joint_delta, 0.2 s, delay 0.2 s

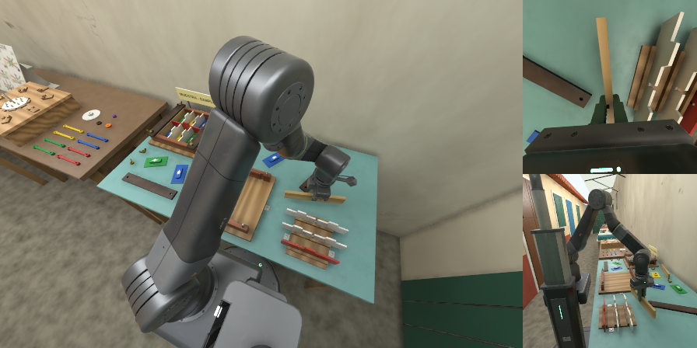R joints 116 49 84 0 47 50, -225 -443 74, 0 0 -100, -25 97 0, 11. Torso joints 501. Base. Head -68 56. Camera -147 -69 710, 21 -52 -83, -93 -37 0

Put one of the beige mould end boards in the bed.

R404383638502480256489 B500500500 E500500
